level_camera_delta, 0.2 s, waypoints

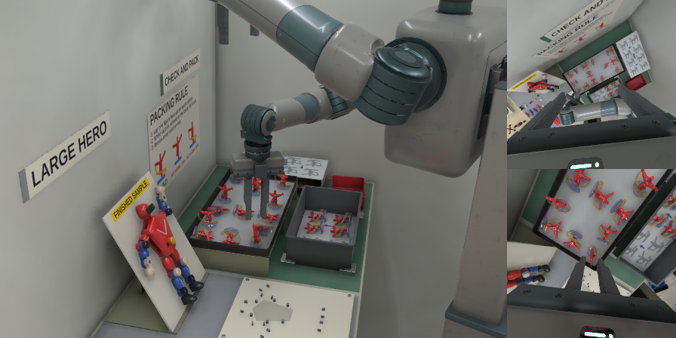R 22 744 1356, 0 100 0, 98 0 21, 28. L -29 322 1557, 0 100 0, 57 0 82, 128. Base. Camera 907, 1 41 91, 100 -2 0

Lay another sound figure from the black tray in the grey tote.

R501524500 L500500500 B500500500
